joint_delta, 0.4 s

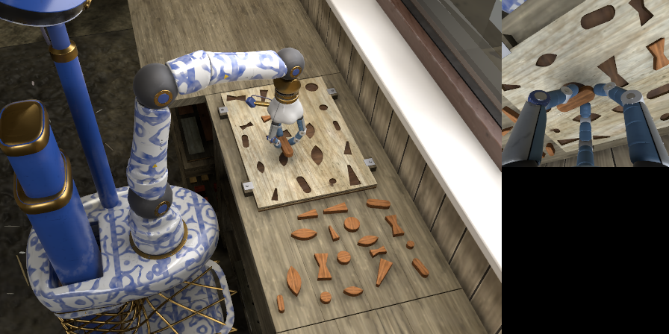R joints -27 5 -16 101 1 76 -23, 432 82 864, -1 -1 -100, 83 56 -1, 27, tips 0 -21 147, 20 12 146, -18 11 147. Torso joints 273. Base. Camera 90 -921 1943, 16 64 -75, 97 -25 0

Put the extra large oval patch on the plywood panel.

R430620506352534526569485t500502500i500500500m503496498 B500500500
